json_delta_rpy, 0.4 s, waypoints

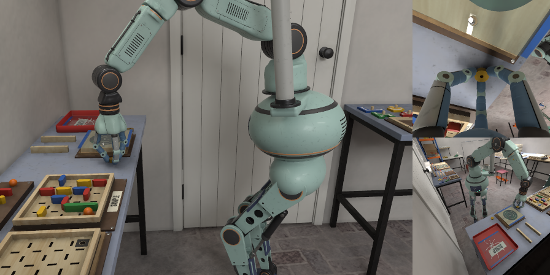R 370 439 16, 1 -1 -100, -91 -41 0, 21, tips 0 -18 146, 17 10 146, -15 9 146. Base. Camera -327 1221 457, 41 -85 -34, -90 -44 2

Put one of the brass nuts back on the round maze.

{"arm": {"position": {"x": 0.1, "y": 0.0, "z": 26.8}, "grip": 0.04, "thumb": {"thumb_x": 0.0, "thumb_y": 8.3, "thumb_z": -3.5}, "index": {"index_x": -10.4, "index_y": -6.5, "index_z": -5.4}, "middle": {"middle_x": 10.5, "middle_y": -6.3, "middle_z": -5.4}}, "base": {"forward": -0.1, "left": 0.1, "turn_left": 0.0}}
